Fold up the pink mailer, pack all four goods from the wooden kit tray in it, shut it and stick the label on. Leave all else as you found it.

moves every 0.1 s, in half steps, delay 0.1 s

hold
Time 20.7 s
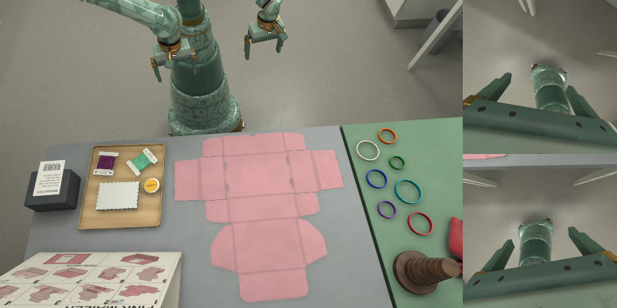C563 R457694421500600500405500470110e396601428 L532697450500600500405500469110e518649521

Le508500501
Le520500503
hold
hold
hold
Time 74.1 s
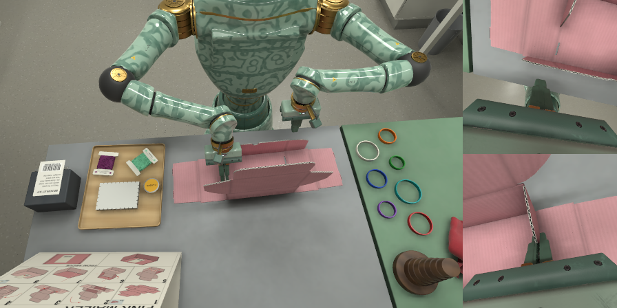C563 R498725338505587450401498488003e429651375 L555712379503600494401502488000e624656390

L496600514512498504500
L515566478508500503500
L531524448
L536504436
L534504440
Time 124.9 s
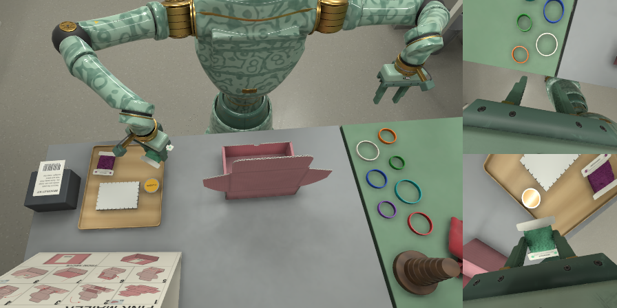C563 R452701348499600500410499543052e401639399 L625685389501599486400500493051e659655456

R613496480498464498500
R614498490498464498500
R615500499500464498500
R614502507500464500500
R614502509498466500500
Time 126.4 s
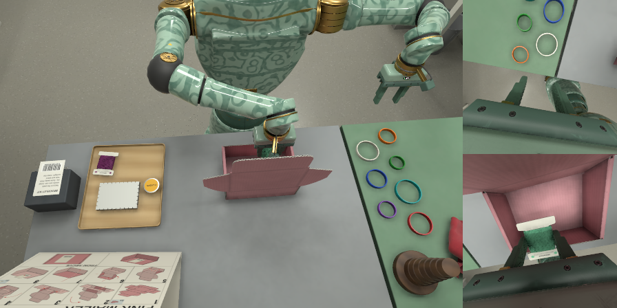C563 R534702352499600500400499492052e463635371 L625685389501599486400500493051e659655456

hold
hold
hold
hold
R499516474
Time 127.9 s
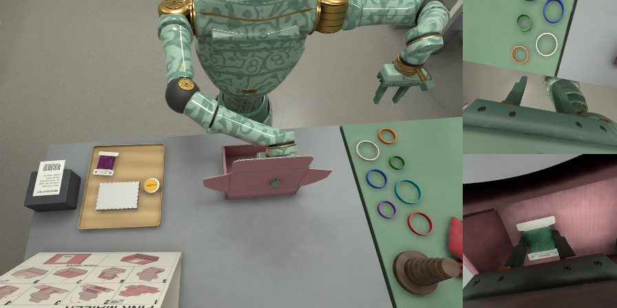C563 R537728345500600500400500492052e471654369 L625685389501599486400500493051e659655456

hold
hold
hold
hold
R500492502
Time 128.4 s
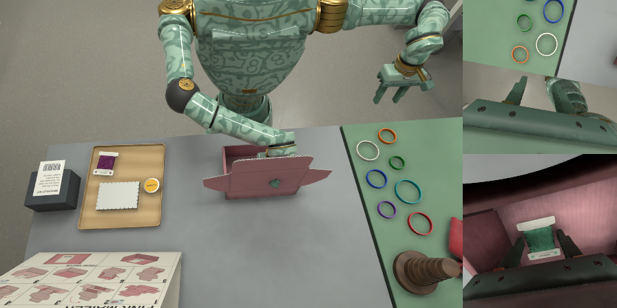C563 R537728345500600500400500492066e471654369 L625685389501599486400500493051e659655456

R499468508
R498436516
R497410522
R495398526
R475400523
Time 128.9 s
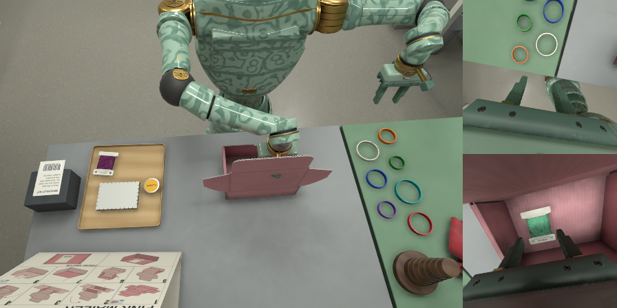C563 R536711348500600499400500492066e468642370 L625685389501599486400500493051e659655456

R451414520
R420446508
R397478499
R386496493
R384502491
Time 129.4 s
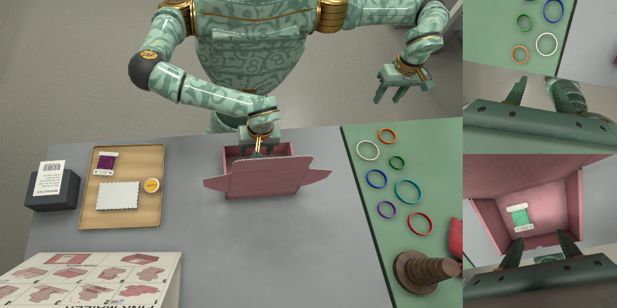C563 R516699350500600500400500492066e447634373 L625685389501599486400500493051e659655456

R386502491
R386502491
R384502493500502502500
R384502493500504502500
R384502491500504500500
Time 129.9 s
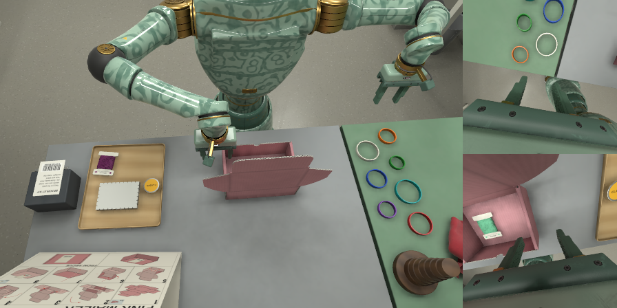C563 R486700347500600499400500493066e422637381 L625685389501599486400500493051e659655456

R384504491500504500500
R386506495502506502500
R387510502502506502500
R386514508500506502500
R386518512500504502500
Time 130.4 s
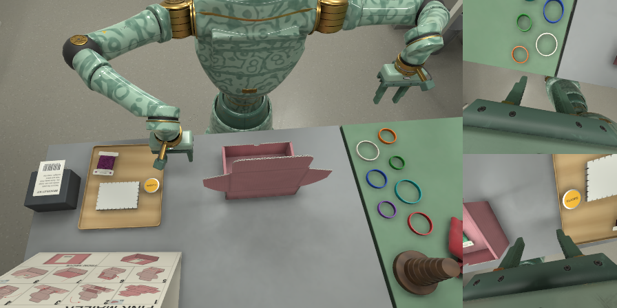C563 R457702346501600500400501497066e403642395 L625685389501599486400500493051e659655456

R387518514500504502500
R389520514500506502500
R389520516500506502500
R389520516502506500500
R389520516
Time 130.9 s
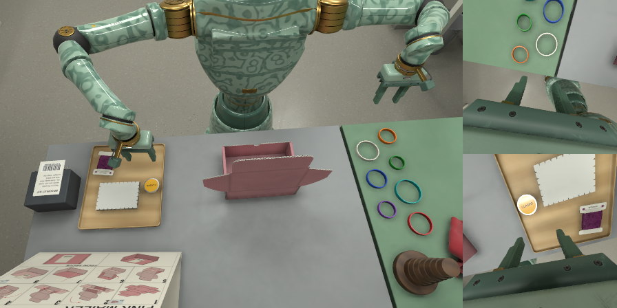C563 R428707349501600500400501502066e390650412 L625685389501599486400500493051e659655456

R391518516500504502500
R393518517500506502500
R397518515500506502500
R412516511
R434512510500504502500
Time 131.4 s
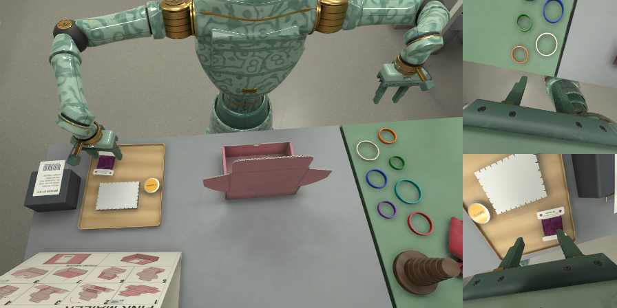C563 R401712352500600500400500505066e385654423 L625685389501599486400500493051e659655456

R465506506
hold
hold
hold
hold
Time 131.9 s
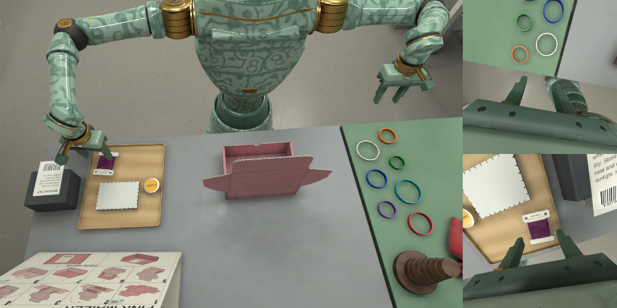C563 R397713353500600500400500507066e385655425 L625685389501599486400500493051e659655456

R502526500
R504550501500502500500
R504560501
R502550500498502500500
R500540502
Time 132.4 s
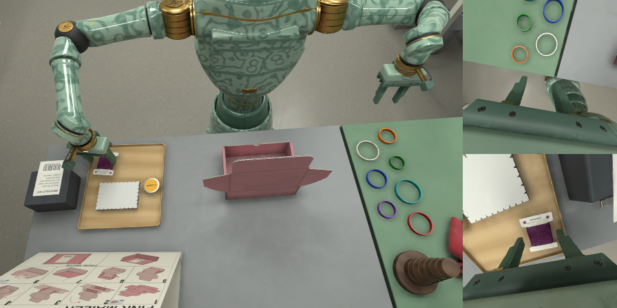C563 R398723353500600500400500508066e385656423 L625685389501599486400500493051e659655456

R500528502
R500514500
R500504500
R500500502
R500500502500500500481
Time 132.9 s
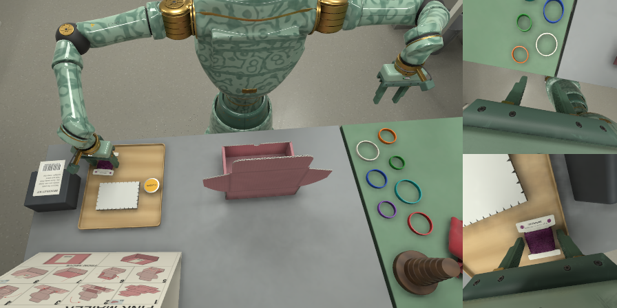C563 R398727353500600500400500508066e385657423 L625685389501599486400500493051e659655456

hold
hold
hold
R500494500
R500468500500500500492
R500438500
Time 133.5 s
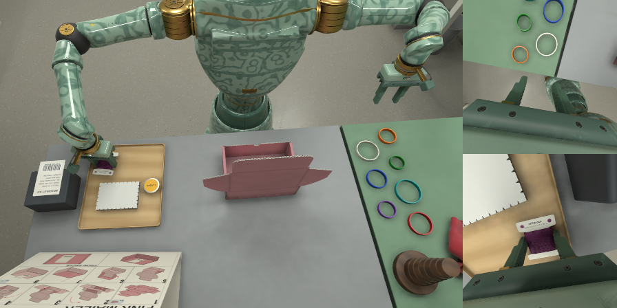C563 R398727353500600500400500508052e385657424 L625685389501599486400500493051e659655456

R504412502
R510402501500496500500
R537412495502494500500e504476486
R566432490502494498500e508474473
R592460488502494500500e511472463
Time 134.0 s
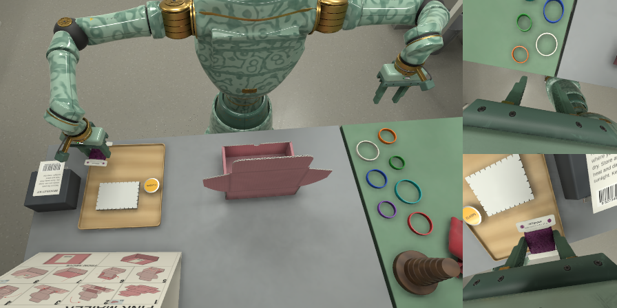C563 R401707353500600499400500506052e385654424 L625685389501599486400500493051e659654456

R604484487500494500500e518480456
R609492486500494500500
R609496486500494498500
R609496486500494498500
R609496486500494498500
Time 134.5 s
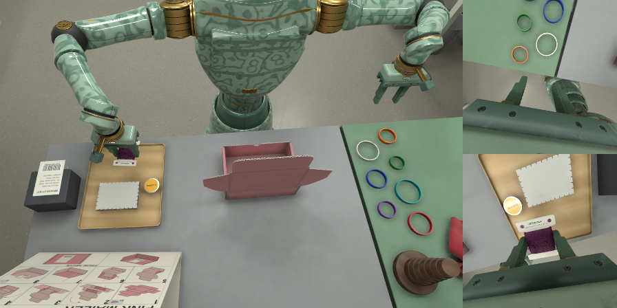C563 R429701349499600500400499500052e392647409 L625685389501599486400500493051e659655456

R609494486500494498500
R609494486500494498500
R608496488500494498500
R608496490500494498500
R607498496498494498500
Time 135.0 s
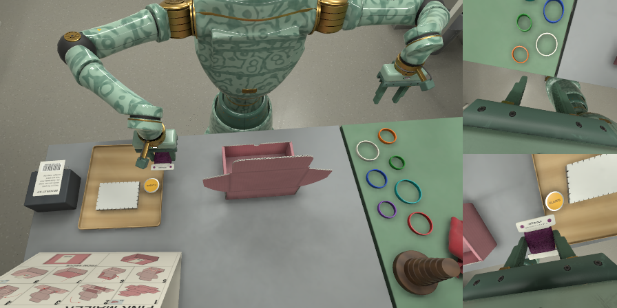C563 R458701346499600500400499495052e405642393 L625685389501599486400500493051e659655456

R609500502498494498500
R608502506
R608502508500498500500
R608502508
R608502510
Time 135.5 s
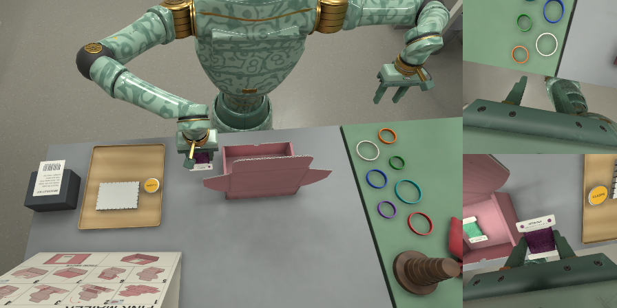C563 R486701347499600500400499492052e424638380 L625685389501599486400500493051e659655456

R606502510
R602502509
R584502509
R562500506
R534500502
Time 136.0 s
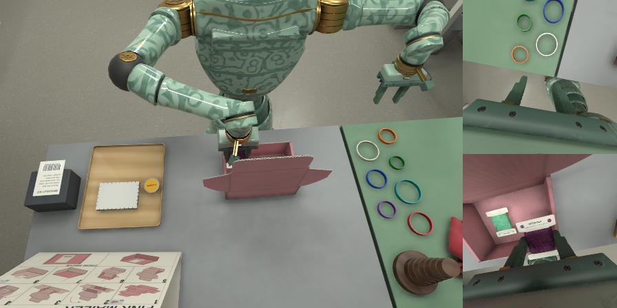C563 R509702349499600500400499492052e441637373 L625685389501599486400500493051e659655456

hold
R500498500500500498500
hold
hold
hold
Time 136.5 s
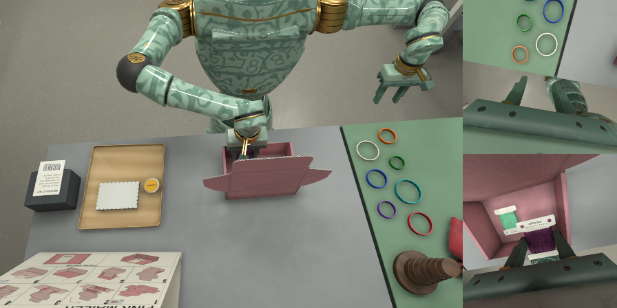C563 R513702350500600500400500492052e445637373 L625685389501599486400500493051e659655456

R501518474
R502540452
R503564460
R500576484
R500580500
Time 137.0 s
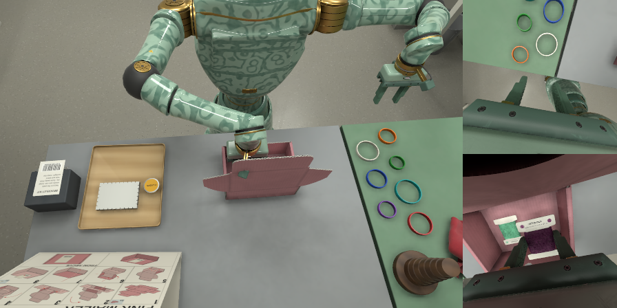C563 R514709343500600501400500492052e448643371 L625685389501599486400500493051e659655456

R500576502
R500562500
R498544502
R498522502
R500506502500500500514
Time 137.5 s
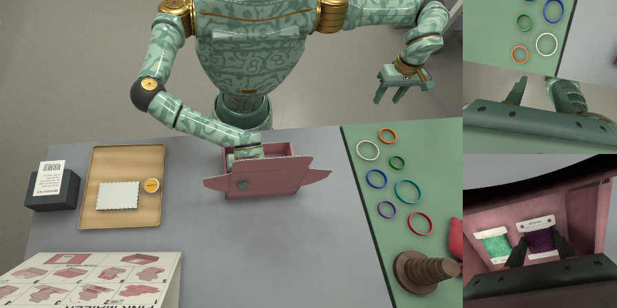C563 R514727343500600500400500492052e449654369 L625685389501599486400500493051e659655456

hold
hold
hold
R498494502
R499468508
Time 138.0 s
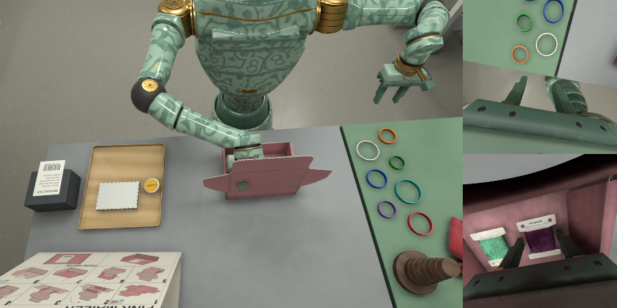C563 R514728343500600500400500492066e449654369 L625685389501599486400500493051e659655456

R498436516
R499408522
R495398526
R475402523
R449416518500500500503
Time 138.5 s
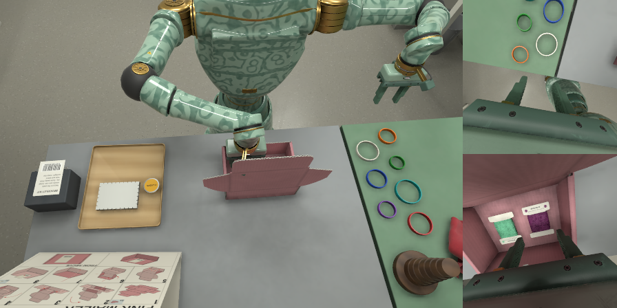C563 R513708347500600500400500492066e446643371 L625685389501599486400500493051e659655456

R418446508
R397478499502498500507
R390498494502496502500
R396502493500492502504
R408502494500480502500
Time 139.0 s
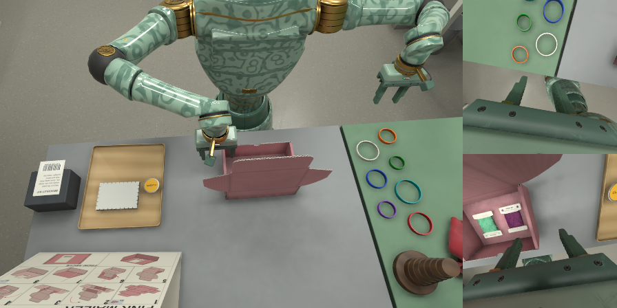C563 R488700347500600499401500489079e423638380 L625685389501599486400500493051e659655456

R420502494500468500504
R428502495500462502500
R430502493500462502504
R432504493500462502500
R431506489500462500505
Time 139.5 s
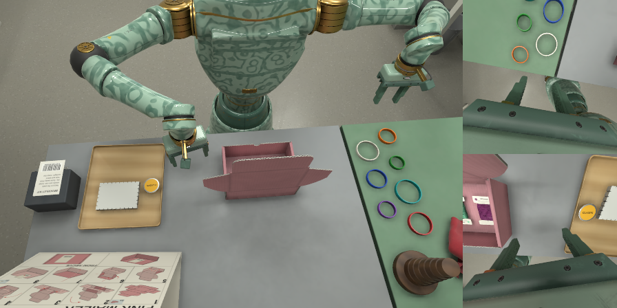C563 R469700345500600499409500458087e410643388 L625685389501599486400500493051e659655456

R431508485500462502500
R434510483500462502504
R436512480500462502500
R436514478500462500504
R436516478500462500500
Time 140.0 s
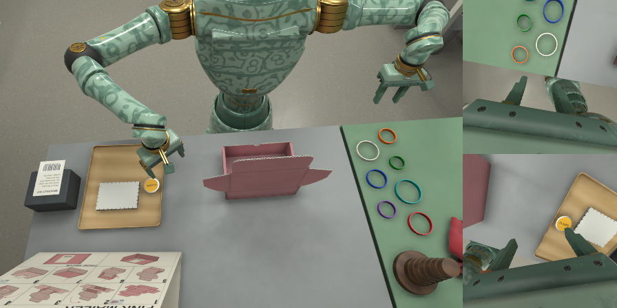C563 R452703340500600500429500429100e403649394 L625685389501599486400500493051e659655456

R437514476498462500505
R437514476498462502500
R438514478500462502500
R438514478500462502500
R437514476498462500500
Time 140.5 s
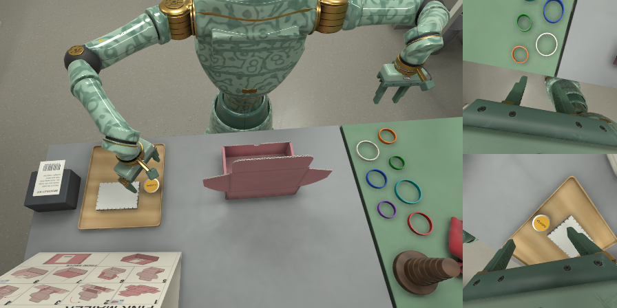C563 R437707334500600501454501411105e400653396 L625685389501599486400500493051e659655456

R437514476498462500500
R436514478498462502500
R438514478498462502500
R439514476498462502500
R442514478500464500500
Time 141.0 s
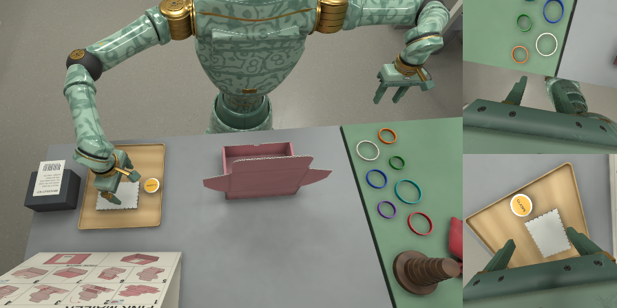C563 R419711327501600500491500400105e400658397 L625685389501599486400500493051e659655456

R452512482500470502500
R471506488498482502500
hold
hold
R500498502500500500500
